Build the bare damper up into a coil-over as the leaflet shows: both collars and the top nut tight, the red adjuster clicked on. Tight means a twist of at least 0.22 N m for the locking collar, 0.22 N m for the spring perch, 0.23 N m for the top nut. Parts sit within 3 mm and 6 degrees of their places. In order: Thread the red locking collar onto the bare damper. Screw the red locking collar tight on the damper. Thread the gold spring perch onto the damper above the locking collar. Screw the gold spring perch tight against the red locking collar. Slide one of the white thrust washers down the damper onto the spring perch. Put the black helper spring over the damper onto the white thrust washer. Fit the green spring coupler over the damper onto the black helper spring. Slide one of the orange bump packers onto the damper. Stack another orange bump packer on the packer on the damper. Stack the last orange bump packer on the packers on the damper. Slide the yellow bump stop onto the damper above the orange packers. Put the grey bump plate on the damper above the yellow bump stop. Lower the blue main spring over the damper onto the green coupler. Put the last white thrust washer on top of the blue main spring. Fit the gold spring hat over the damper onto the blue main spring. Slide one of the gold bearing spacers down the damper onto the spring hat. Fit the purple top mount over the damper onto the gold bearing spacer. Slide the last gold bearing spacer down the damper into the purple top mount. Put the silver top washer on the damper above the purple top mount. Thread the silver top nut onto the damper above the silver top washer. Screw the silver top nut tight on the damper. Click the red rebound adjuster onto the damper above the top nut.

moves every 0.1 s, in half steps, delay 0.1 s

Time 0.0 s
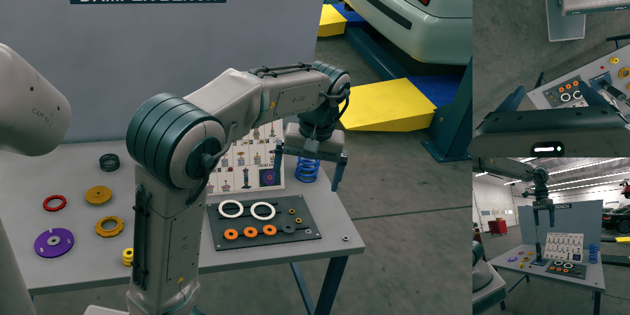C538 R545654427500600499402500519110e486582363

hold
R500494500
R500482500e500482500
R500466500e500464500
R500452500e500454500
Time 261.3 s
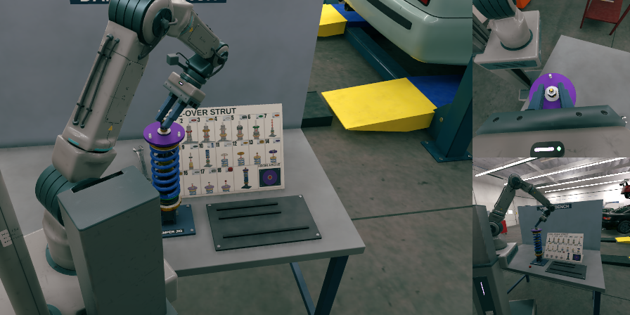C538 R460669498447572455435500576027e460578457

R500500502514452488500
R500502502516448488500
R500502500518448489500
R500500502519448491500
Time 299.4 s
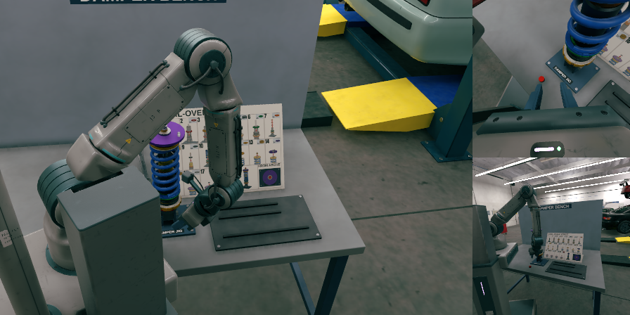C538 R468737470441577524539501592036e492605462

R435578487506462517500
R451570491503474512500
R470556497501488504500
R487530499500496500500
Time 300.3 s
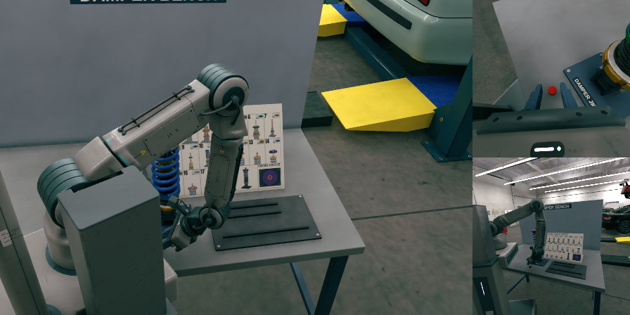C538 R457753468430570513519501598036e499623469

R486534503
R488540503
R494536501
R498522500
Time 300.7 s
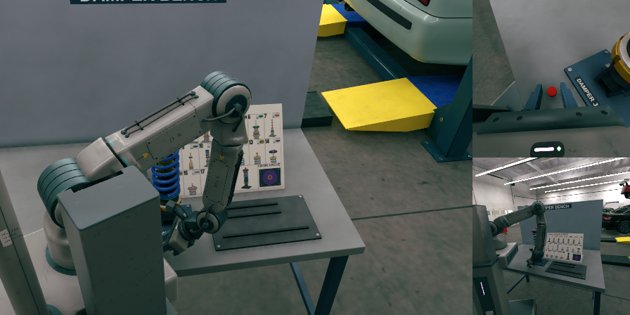C538 R455760469430570513519501598036e502631470

R500508500
hold
R500500500500500500478
hold
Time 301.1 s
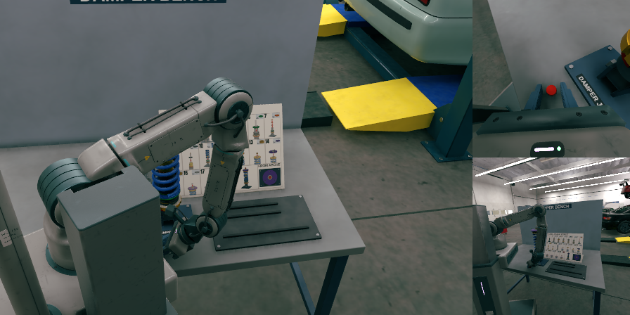C538 R455762469430570513519501598036e502632470

hold
hold
R500496500
R500474500500500500490
R502446500
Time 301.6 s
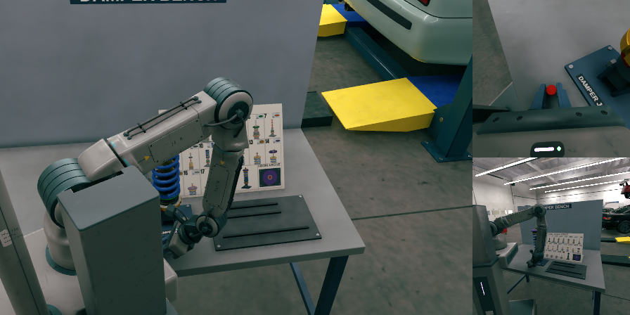C538 R455761469430570513519501598020e502630470

R504420499
R508404500500498500500
R514396499500496500500
R516396500
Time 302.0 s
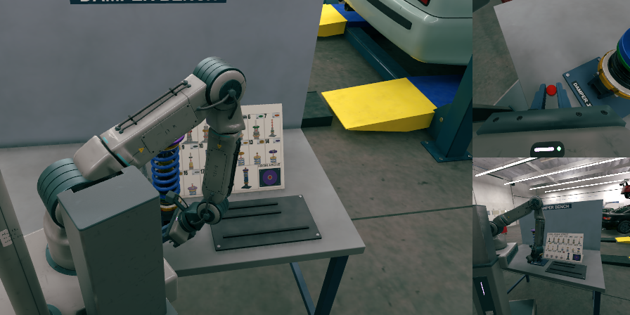C538 R457744469431571513519500598020e493611468

R516396500500496502500
R514396499500494502500
R515394501
R515394501
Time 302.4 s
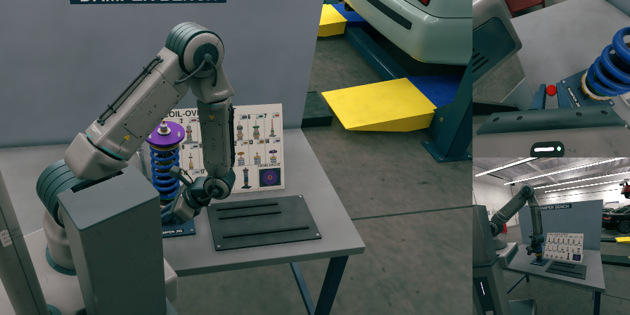C538 R460722469430571511516500599020e479592462

R515394503499496502500
R512396505
R509396512
R506394515
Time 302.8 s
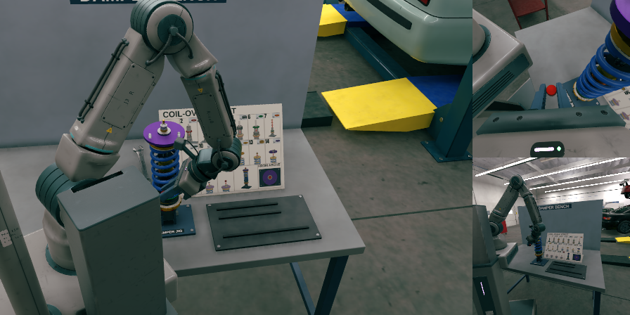C538 R463700470430571510514501599020e464578452

R501396520500500500500
R494398528500502500500
R487402540500504502500
R483408549500506502500
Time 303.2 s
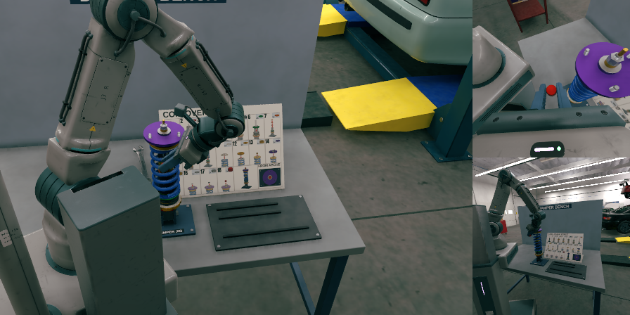C538 R463679475430571510515501599020e450569442

R482416562500508502500
R485424574500508502500
R493438584500508500500
R498458587500508500500
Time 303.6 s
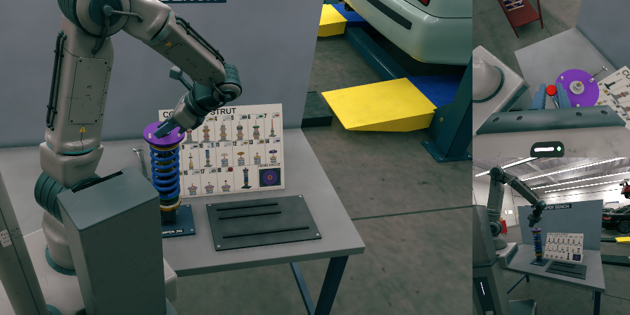C538 R460662488431571514520501598020e443567438

R499494564
R501524537502504501500
R501526514
hold
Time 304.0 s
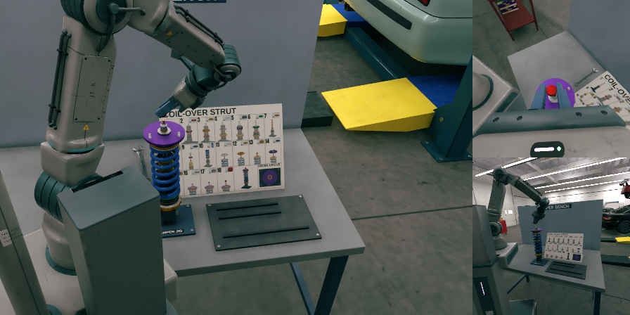C538 R460661499431571516523501597020e445569443

hold
hold
hold
R500504502
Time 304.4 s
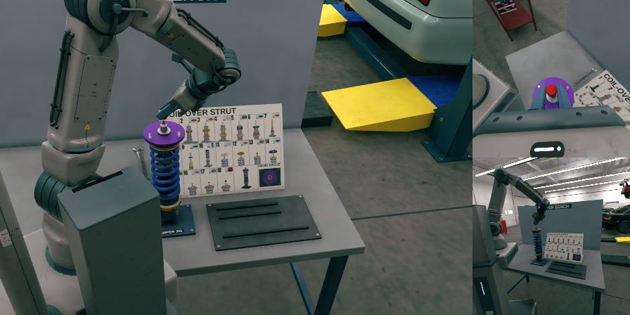C538 R460662500431571517524500597020e445569443

R500508502
R500512502
R500512500
R500510500
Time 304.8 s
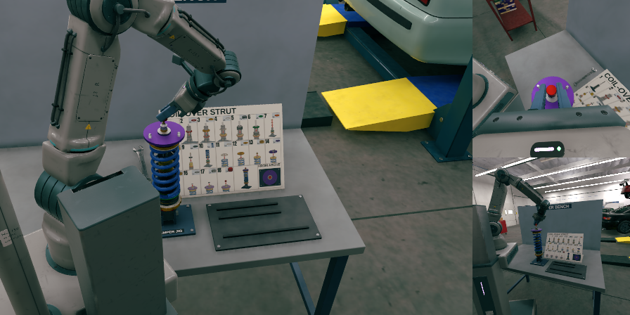C538 R460664500431570517524500597020e446569445

R500510500
R500514500
R500512500
R500512500
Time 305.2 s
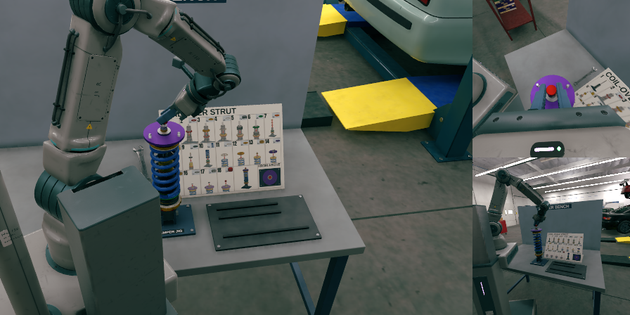C538 R460667500431570517524500597020e447570446

R500510500
R500512500498500499500
hold
hold
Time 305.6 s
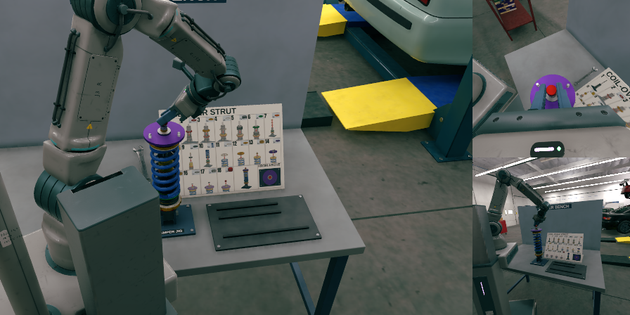C538 R460667500431570517524501597020e447570446

R500504500
R500498500
R500496500
hold
hold
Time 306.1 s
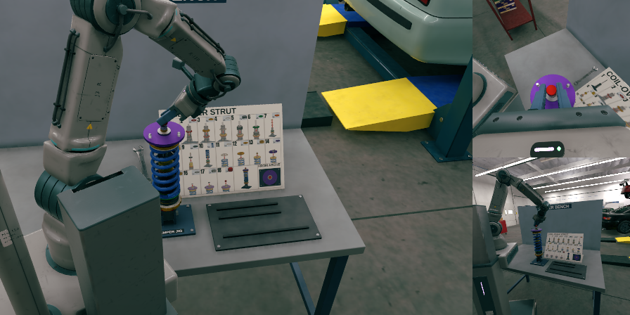C538 R460667500431571516524501597020e447570446

R500500500
hold
hold
hold
R500500500500500500516
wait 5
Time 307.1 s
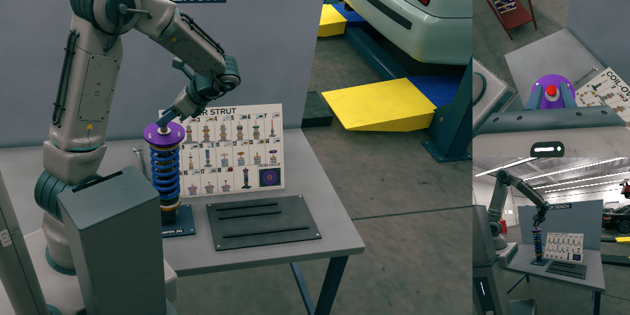C538 R460667500431571516524501597036e447570446

R506492499500500500540
R518476496500500500540
R532456494500500498513
R542436494499500494500
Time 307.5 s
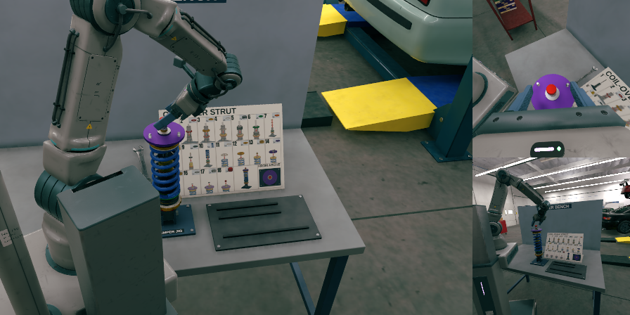C538 R462665500431571516524501597076e447570445

R536430497497500486500
R514436507494500475500
R494446518492500465500
R483450523491500461500
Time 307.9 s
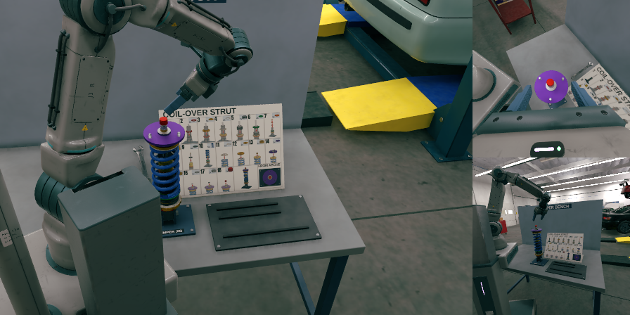C538 R468650500441580514524501597080e440566437

R483452523491500461500
R482454521491500461500
R482458521492500465500
R486468518495500472500
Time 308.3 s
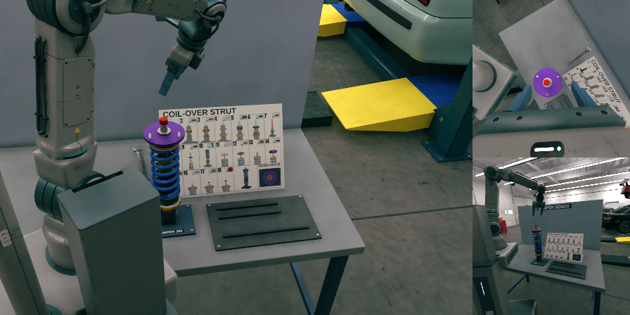C538 R465641504463593508524501597080e434565431

R493478512495500481500
hold
R498498500
hold
